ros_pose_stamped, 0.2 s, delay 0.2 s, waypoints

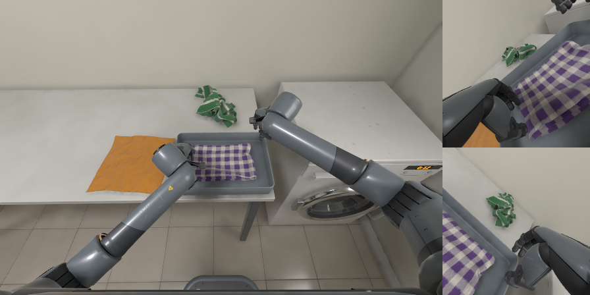R 641 -152 933, -3 -1 -100, 99 12 -4, 41, tips 17 18 124, 26 76 125, 6 76 125, -15 76 121. L 533 129 866, 2 1 -100, -100 -2 -2, 38, tips 17 -19 124, 26 -74 125, 6 -74 124, -15 -74 121. Base. Head 0 52. Camera 125 0 1484, 62 0 -78, 0 -100 0
right_pose: {position: {x: 0.6414, y: -0.1517, z: 0.9327}, orientation: {x: -0.665, y: -0.747, z: 0.014, w: 0.011}}
right_gripper: {position: 0.0412}
right_thumb: {thumb_x: 0.0168, thumb_y: 0.0181, thumb_z: 0.1236}
right_index: {index_x: 0.0261, index_y: 0.0756, index_z: 0.1247}
right_middle: {middle_x: 0.0056, middle_y: 0.0759, middle_z: 0.1248}
right_ring: {ring_x: -0.0152, ring_y: 0.0758, ring_z: 0.1213}
left_pose: {position: {x: 0.5329, y: 0.1291, z: 0.8660}, orientation: {x: -0.713, y: 0.701, z: -0.003, w: 0.013}}
left_gripper: {position: 0.0381}
left_thumb: {thumb_x: 0.0168, thumb_y: -0.0194, thumb_z: 0.1236}
left_index: {index_x: 0.0260, index_y: -0.0742, index_z: 0.1248}
left_middle: {middle_x: 0.0056, middle_y: -0.0738, middle_z: 0.1245}
left_ring: {ring_x: -0.0150, ring_y: -0.0745, ring_z: 0.1211}
base: {forward: 0.0000, left: 0.0000, turn_left: 0.000}
head: {pan: -0.001, tilt: 0.902}

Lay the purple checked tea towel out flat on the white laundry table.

right_pose: {position: {x: 0.6414, y: -0.1523, z: 0.9328}, orientation: {x: -0.665, y: -0.747, z: 0.016, w: 0.014}}
right_thumb: {thumb_x: 0.0169, thumb_y: 0.0178, thumb_z: 0.1236}
right_index: {index_x: 0.0259, index_y: 0.0757, index_z: 0.1247}
right_middle: {middle_x: 0.0056, middle_y: 0.0760, middle_z: 0.1247}
right_ring: {ring_x: -0.0150, ring_y: 0.0760, ring_z: 0.1213}
left_pose: {position: {x: 0.5350, y: 0.1330, z: 0.8568}, orientation: {x: -0.713, y: 0.701, z: -0.004, w: 0.013}}
left_gripper: {position: 0.0389}
left_thumb: {thumb_x: 0.0168, thumb_y: -0.0180, thumb_z: 0.1236}
left_index: {index_x: 0.0261, index_y: -0.0746, index_z: 0.1249}
left_middle: {middle_x: 0.0056, middle_y: -0.0747, middle_z: 0.1246}
left_ring: {ring_x: -0.0152, ring_y: -0.0749, ring_z: 0.1211}
head: {pan: -0.003, tilt: 0.902}
